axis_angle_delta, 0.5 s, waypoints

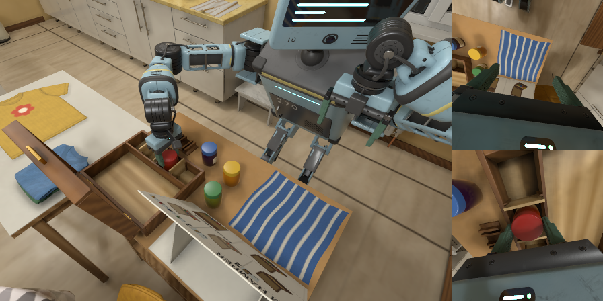R 572 -255 80, 1 -1 -100, 100 0 1, 59. L 380 206 346, 0 0 -100, 0 100 0, 110. Base. Camera 904 248 757, -53 -40 -75, -62 79 2

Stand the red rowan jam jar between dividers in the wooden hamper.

right position: -0.1 0.0 0.1; rotation: -0.30 0.90 0.31 0.2; gripper: 7.8
left position: 0.0 0.0 0.0; rotation: 0.57 -0.61 -0.55 0.1
base: 0.0 0.0 0.0
